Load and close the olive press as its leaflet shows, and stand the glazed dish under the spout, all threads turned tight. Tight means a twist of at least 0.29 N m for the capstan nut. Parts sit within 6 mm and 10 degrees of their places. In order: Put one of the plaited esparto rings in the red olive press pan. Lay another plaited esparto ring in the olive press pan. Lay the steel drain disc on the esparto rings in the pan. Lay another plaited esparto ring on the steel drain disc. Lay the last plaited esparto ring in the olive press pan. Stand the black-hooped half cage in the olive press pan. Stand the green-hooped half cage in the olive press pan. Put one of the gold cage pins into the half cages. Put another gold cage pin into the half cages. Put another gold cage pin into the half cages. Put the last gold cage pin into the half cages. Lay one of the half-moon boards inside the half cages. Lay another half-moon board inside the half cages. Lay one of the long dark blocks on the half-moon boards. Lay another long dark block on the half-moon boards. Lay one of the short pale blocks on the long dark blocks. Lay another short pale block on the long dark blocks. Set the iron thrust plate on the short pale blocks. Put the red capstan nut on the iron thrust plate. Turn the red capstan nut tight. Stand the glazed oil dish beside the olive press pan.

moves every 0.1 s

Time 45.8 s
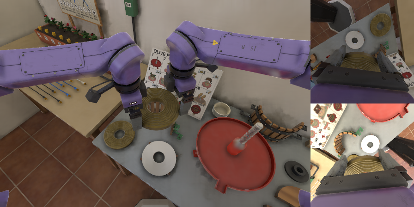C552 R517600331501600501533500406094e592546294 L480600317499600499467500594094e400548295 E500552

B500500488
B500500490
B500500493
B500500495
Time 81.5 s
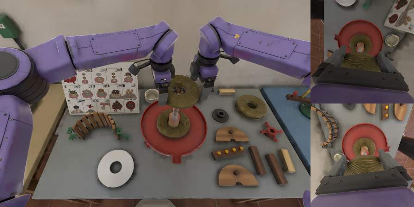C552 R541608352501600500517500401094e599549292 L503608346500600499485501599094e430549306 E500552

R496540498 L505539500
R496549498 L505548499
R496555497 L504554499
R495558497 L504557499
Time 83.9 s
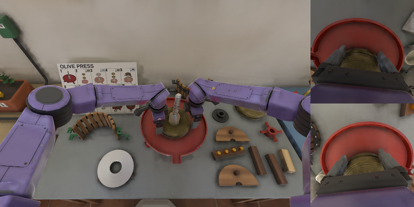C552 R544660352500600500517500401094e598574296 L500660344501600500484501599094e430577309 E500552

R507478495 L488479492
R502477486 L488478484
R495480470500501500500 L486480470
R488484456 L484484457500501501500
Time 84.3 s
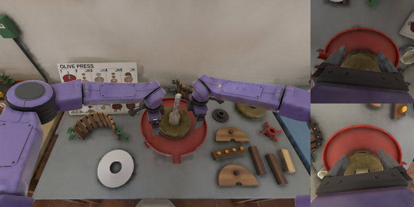C552 R544653345500600500516500401094e602569293 L496653338501600500484500599094e423572308 E500552

R483487445 L482487447
R481487441500501500500 L480488442
R478488441 L477489442499501500500
R474490443499501500500 L474490444
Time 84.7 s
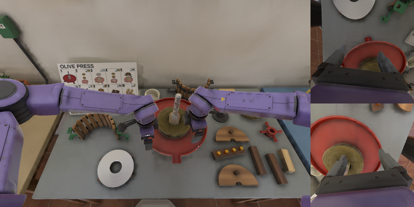C552 R537648326500600501515501401094e607567289 L488649318501600501485500599094e411567305 E500552

R468492447499501500500 L468492449499501500500
R462495451499501500500 L462494453
R455498457499501500500 L454498459499501501500
R450501463499501500500e463508526 L449502465499501501500
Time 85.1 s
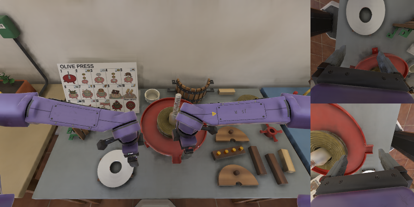C552 R523647309500600501514501401094e603566293 L475647303501600501486500599094e397565298 E500552

R445504471499501500500e454511529 L444505473499502501500
R441508478e449516528 L441509481
R438512487500501501500e441517526 L438513490
R436515494500501501500 L436517496
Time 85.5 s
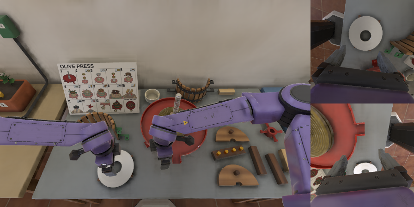C552 R502650302500600500512500401094e585571303 L454650297501600500488500599094e379565282 E500552

R435516499 L435517500500501501500
R436518501500501501500 L436519501
R445520501 L445521502500501501500
R457522501 L456523501499501501500
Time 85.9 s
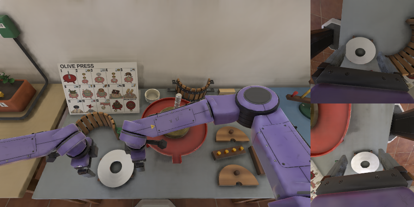C552 R481656302501600499511499401094e564577308 L433656297501600500489500599094e367571258 E500552

R473523502 L472524501
R487522502 L485522501
R496516502 L495515501
hold
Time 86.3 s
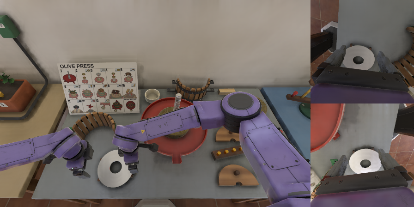C552 R475663302500600500511500401094e555582307 L427663298500600499490501599094e365573254 E500552

hold
hold
R500500500500501500500
L500500500
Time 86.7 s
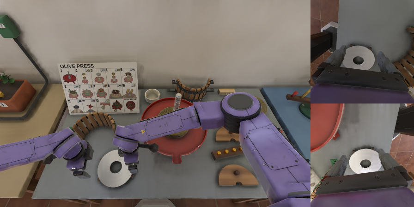C552 R475663302500600500511500401094e556583307 L427663298500600499490501599094e365573254 E500552

hold
hold
hold
R499508500 L502508500
R498517500 L503517500
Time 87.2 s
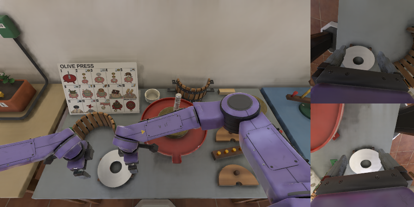C552 R475665302500600500510500401094e555583307 L428665298500600499490501599094e365573255 E500552

R498527500 L505526500
R497529500 L505529500
R498527500 L504527500
R498521500 L503522500
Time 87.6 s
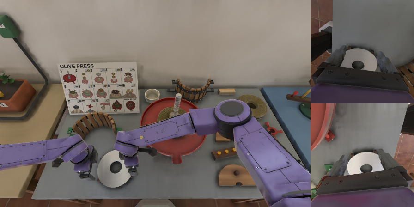C552 R474674302500600500510500401094e553589305 L429675298500600499490501599094e368573263 E500552

R499518500 L502518500
R499516499 L502516500
R499517499 L501516500
R499516500 L501515500
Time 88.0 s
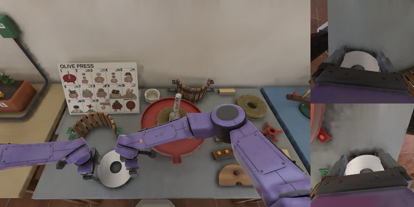C552 R474681302500600500510500401094e552593304 L430681298500600499490501599094e370575267 E500552

R496512500 L504512501
R494507500 L507507500
R491503499 L509503501
R490501498 L509501501
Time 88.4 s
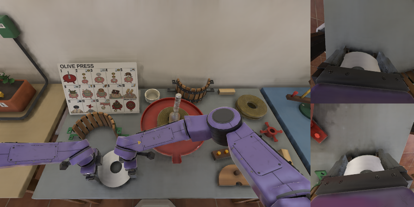C552 R472683302501600500511499401094e549595304 L431683298499600499490500599094e371576271 E500552

L509500501
R491500499
hold
hold
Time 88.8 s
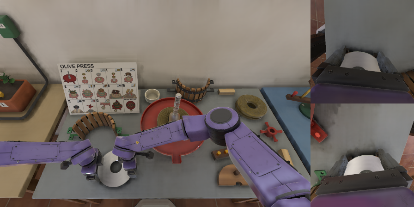C552 R472683302503600500511500401094e548595304 L431683298498600499491500600094e372576273 E500552

R492491499 L508492502
R492481499 L509482502
R495469501 L511469504
R499460503 L515460506
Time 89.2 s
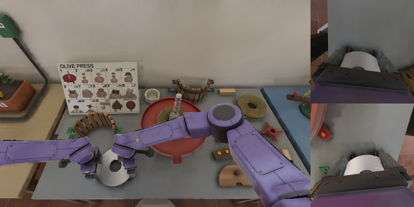C552 R473677302503600500511499401094e549592304 L432677298497600499491501600094e372574270 E500552

R504451505 L520452509501500496500
R508445508500502503500 L524445513
R510440510e524465507 L526441515501500497500
R510439511500502504500e524464505 L526439516501500497500
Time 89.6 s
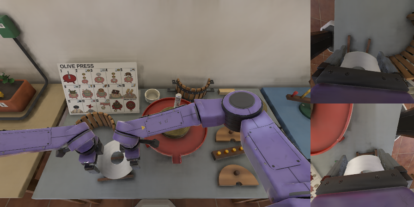C552 R479659306504600500510500401094e556581307 L438659302497600499492501600094e371569269 E500552

R511438511500502504500 L526439516501500497500
R511438510499503504500 L526439515501501496500
R511437510 L527439515
R511438511499502504500 L526439515
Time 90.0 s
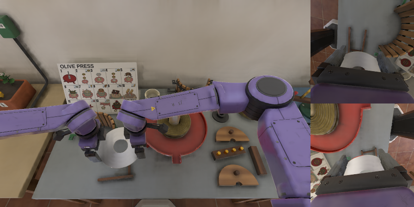C552 R485638310504600500508500400094e565568307 L444638307498600498494502600094e373561272 E500552

R511438512500502504500 L526439515502500497500
R511438511 L526439515
R512439511499503504500 L527439515502501497500
R513441512 L528441516
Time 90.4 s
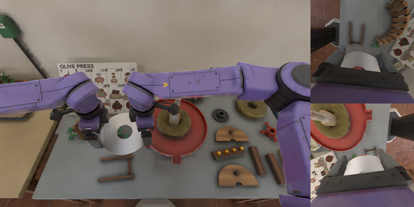C552 R492618315503600501506500400094e573557305 L451618313497600499496501600094e378551276 E500552

R517448515499503504500 L532448519502501496500
R521456519 L537457523
R528469523 L544470527501501496500
R534479528499503503500 L550480531
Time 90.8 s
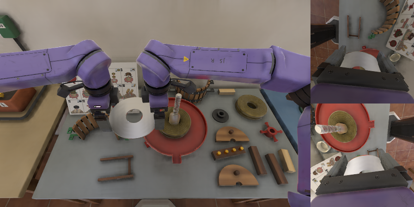C552 R503604322503600500504500400094e581549301 L462604321497600498498502600094e387543282 E500552

R540489531 L555489535502501496500
R543493533500503504500 L558494537502501496500
R544496534 L560496537
R544497534500503504500 L560497537502501496500
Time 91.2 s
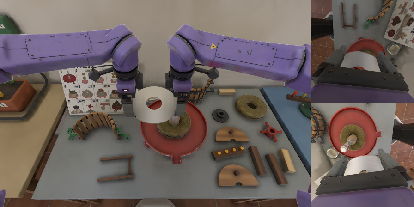C552 R520603334502600500503500400094e592549295 L479603333497600498499502600094e404540294 E500552

R544497534 L560497537
R542497532 L558497535502501496500
R536498528500502503500 L552498531
R528500523 L544499525502501495500
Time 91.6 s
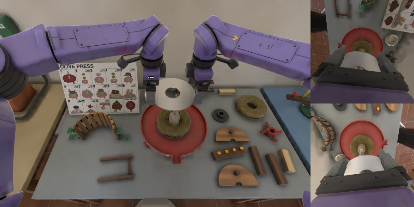C552 R537603345502600500501500400094e599550291 L496603345496600498501502600094e424541301 E500552

R516505514500502502500 L532505516
R505509507 L521509509
R497507501 L513508502
R493502499
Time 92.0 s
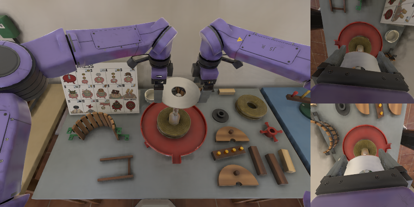C552 R542607349503600501500501400094e601551290 L501607349498600499502501600094e432544304 E500552

hold
hold
hold
hold
hold
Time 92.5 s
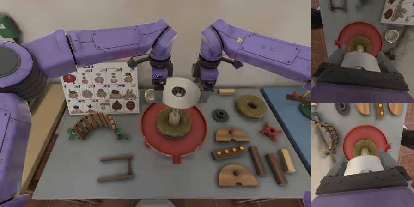C552 R542607349503600501500501400094e601552290 L501607349498600499502501600094e432544304 E500552

R492506497 L508506498
R493516496 L509516497
R493529496499501504500 L509529496
R493537497 L509536497
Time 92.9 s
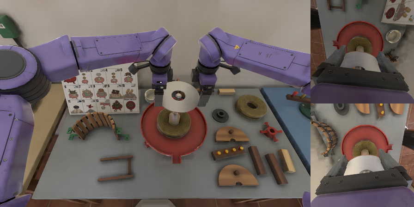C552 R543614348503600501500501400094e602554291 L501614349498600499502501600094e432547305 E500552

R492547498 L509546498
R492553498 L509552498
R492556497 L508556497
R492554497 L508554497
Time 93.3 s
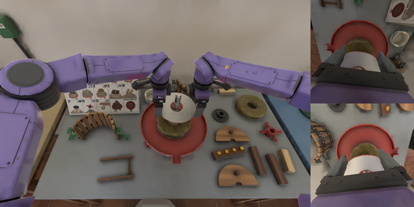C552 R543633348503600500500500400094e603562292 L502633349498600499502501600094e432556307 E500552

R491547497 L508547497
R491538498 L508539498
R491530498 L508531498
R497528499 L503528499
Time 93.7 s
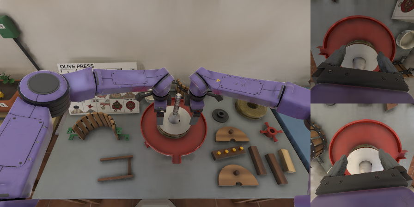C552 R541647348501600500500500400094e601569294 L504647348500600500502500600094e434565309 E500552

R500526500 L500526500
R500523500 L500523501
R500519500 L500519500
R500514499 L500514500
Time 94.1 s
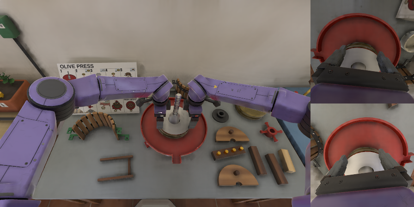C552 R541655348500600500499500400094e600574295 L504655348501600500501500600094e435570309 E500552

R500508499 L500508499
hold
R500503500
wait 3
R506503501 L494502501
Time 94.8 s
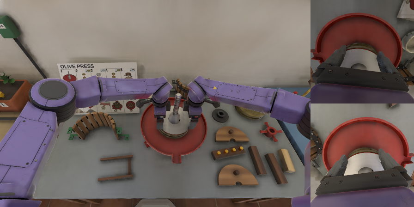C552 R541656348500600500499500400094e600575295 L504656349501600500501500600094e435571310 E500552

R512501501 L488501501
R516494501 L484494501
R516483499500499499500 L485485500500501501500
R516471494500493499500 L483475497500504501500
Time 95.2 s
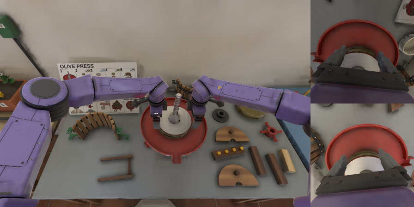C552 R545654348500600500500500400094e603573292 L500654348501600500501500600094e431569309 E500552

R519463488500486500500 L477470492500508501500
R524458479500476500500 L465468487500514500500
R528454473500468500500 L455468482500520500500
R532452469500463499500 L449468480500524500500
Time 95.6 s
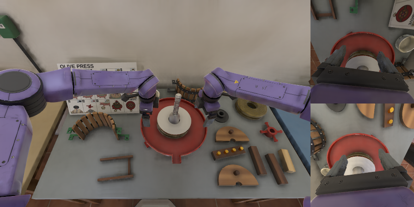C552 R553640342500600501524501403094e612566285 L489644345501600500516499599094e418561307 E500552

R533452468499461499500 L447468479499526500500
R533452467499461500500 L446468478499526501500
R533452468499461500500 L446469478499526501500
R533452468499461500500 L447468479500526501500
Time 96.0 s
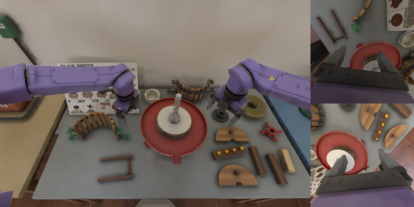C552 R565623331499600501566501425094e622560269 L470632338501600500546499589094e400553297 E500552

R533452468499461499500 L447468479500527501500
R532454468499462499500 L446468479500527501500
R530457470499464499500 L446469478499526501500
R525465476499471499500 L446469478499526501500
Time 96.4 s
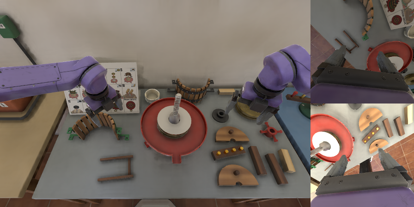C552 R576607319500600501593501462094e628561254 L451621331501600501572499569094e384548282 E500552

R519473482499478499500 L447469479499526501500
R511485490499487500500 L446468480499526501500
R504493496 L446469480499526501500
L448470480499525501500
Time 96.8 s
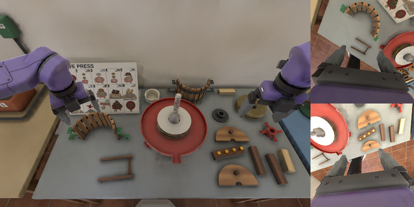C552 R581600315499600501598501482094e630563248 L432610323501600501590499543094e372551264 E500552

L452472480499524501500
L461477484499519501500
L471483488499514501500
R501500500 L484490494499508501500
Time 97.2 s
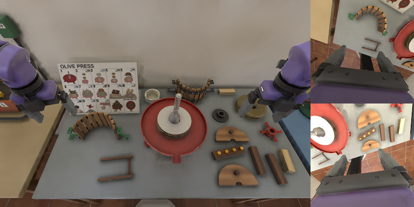C552 R581600315500600500598500482094e630562249 L418601318501600500598499519094e366558252 E500552

L492496498
hold
L499500500
hold
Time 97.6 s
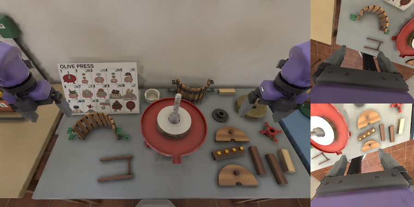C552 R581600315500600500598500482094e630562248 L416600317501600500599499516094e365559251 E500552

hold
hold
B497500496
B488500486
B476501472
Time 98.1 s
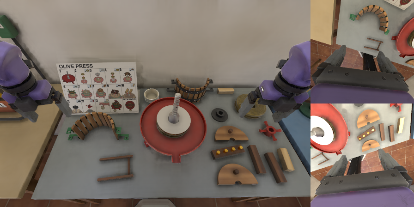C552 R581600314500600500598500482094e630562247 L416600317501600499599499516094e366559250 E500552

B463501457
B451502445
L502498496 B442503435
R501499496 B436504427
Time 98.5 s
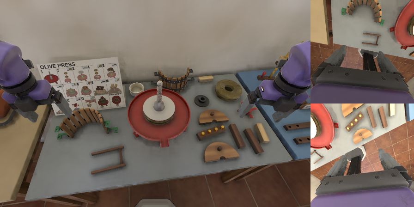C552 R581600315500600500598500482094e629562248 L415600317501600499599500516094e365559251 E500552

B432505424
B432505424
B434505427
B440504434
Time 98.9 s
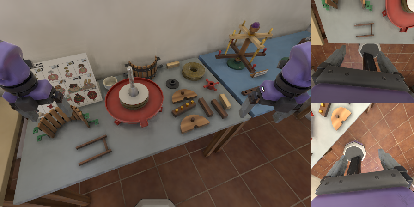C552 R581600315499600500598501482094e629563249 L416600317500600500599500516094e365558252 E500552

B447503443
B458502454
B470501467
R498501504 L498501503 B483501482
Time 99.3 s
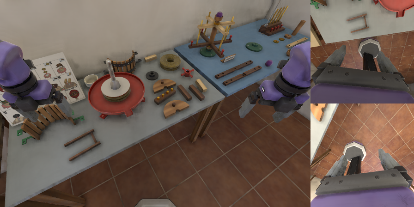C551 R581600315499600501598501482094e630563250 L416600318500600500599500516094e365559253 E500552

L498502503 B497500491
R498501505 L498502502 B511500486
R499501504 L499502503 B524500471
L501501504 B535499454
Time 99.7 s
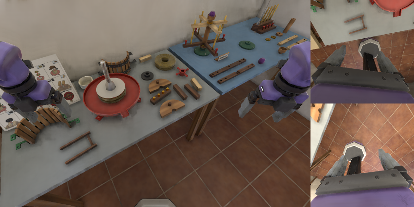C552 R581599315500600500598500482094e630562250 L416600317501600500599499516094e366559252 E500552

B545498440
R503502502 L504500503 B553497431
R503501501 B559496425
B562496422
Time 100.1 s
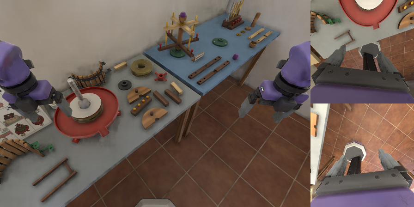C552 R581600315500600500598500482094e630562249 L416600317501600500599499516094e366559251 E500552

B562496422
B560496425
B554496431
B546497442
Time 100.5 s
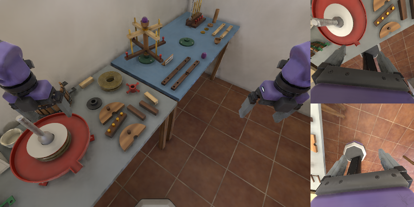C552 R581600314500600500598500482094e630562247 L416600317501600499599499516094e366558250 E500552

B536498456
B525499470
R498498497 L498499496 B512499485
R497498498 L497499496
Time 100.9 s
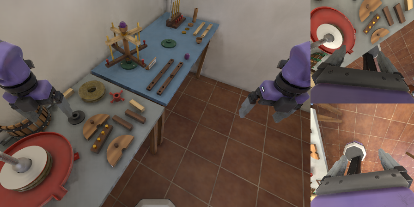C552 R581600314499600500598501482094e629562247 L416600317500600499599500516094e365558250 E500552

hold
hold
hold
hold
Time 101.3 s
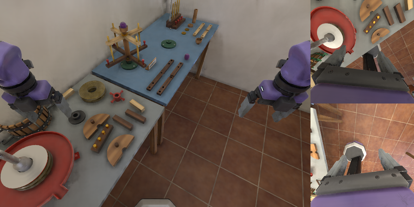C552 R581600315500600500598500482094e630562249 L415600317501600500599499516094e366559251 E500552

hold
R500500499
hold
hold
